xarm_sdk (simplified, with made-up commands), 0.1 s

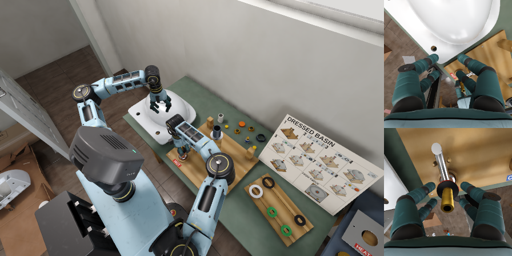R 361 171 125, 0 0 -100, -22 -98 0, 44, tips 19 -30 131, 19 30 131, -19 31 131, -19 -31 131. L 411 371 248, 0 0 -100, 81 -59 0, 33, tips 19 25 131, 19 -25 131, -19 -25 131, -19 25 131. Base. Camera 111 -288 1013, 35 47 -81, 74 -67 -7
right.set_servo_cartesian([360.7, 170.9, 125.2, 180.0, 0.2, -12.7])
right.set_gripper_position(337)
right.move_thumb(18.6, -30.2, 131.1)
right.move_index(18.6, 30.3, 131.3)
right.move_middle(-18.6, 30.7, 130.9)
right.move_ring(-18.6, -30.6, 131.2)
left.set_servo_cartesian([411.4, 371.3, 248.2, -179.9, 0.1, 54.0])
left.set_gripper_position(253)
left.move_thumb(18.8, 24.8, 131.2)
left.move_index(18.6, -24.7, 130.9)
left.move_middle(-18.6, -24.8, 131.1)
left.move_ring(-18.6, 24.6, 131.0)
base.move(0.0, 0.0, 0.0)

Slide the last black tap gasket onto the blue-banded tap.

right.set_servo_cartesian([365.9, 154.5, 176.0, 179.9, 0.2, -12.6])
right.set_gripper_position(345)
right.move_thumb(18.6, -30.6, 131.1)
right.move_index(18.6, 30.7, 131.3)
right.move_middle(-18.6, 30.2, 130.9)
right.move_ring(-18.6, -30.4, 131.2)
left.set_servo_cartesian([411.3, 371.0, 248.3, -179.9, 0.1, 54.0])
left.set_gripper_position(259)
left.move_thumb(18.8, 25.0, 131.2)
left.move_index(18.6, -25.5, 130.9)
left.move_middle(-18.6, -24.7, 131.1)
left.move_ring(-18.6, 24.9, 131.1)
base.move(0.1, 0.0, 0.0)
